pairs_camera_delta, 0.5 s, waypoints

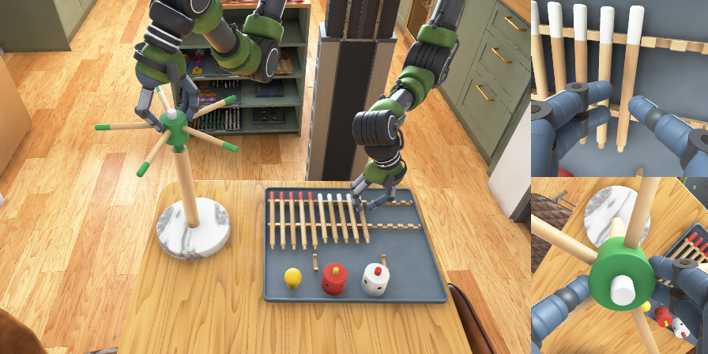R -180 -113 792, 2 71 71, 73 -49 47, 42, tips 0 -29 144, 12 31 147, -12 29 146. L 248 67 1017, -23 70 67, 97 17 15, 13, tips 0 16 145, 12 -14 146, -12 -14 147. Base. Camera 1762, 0 -72 -69

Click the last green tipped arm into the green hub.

R: position x=+2 y=+14 z=+10 rotation rx=+0.6 ry=+0.0 rz=+0.0 grip=-15 thumb thumb_x=+0 thumb_y=+30 thumb_z=-11 index index_x=+0 index_y=-26 index_z=-9 middle middle_x=+0 middle_y=-25 middle_z=-8 | L: position x=-1 y=+0 z=+0 rotation rx=+0.1 ry=+0.0 rz=+0.1 grip=-1 thumb thumb_x=+0 thumb_y=+0 thumb_z=+0 index index_x=+0 index_y=+0 index_z=+0 middle middle_x=+0 middle_y=-1 middle_z=+0 | base forward=+0 left=+0 turn_left=+0.0
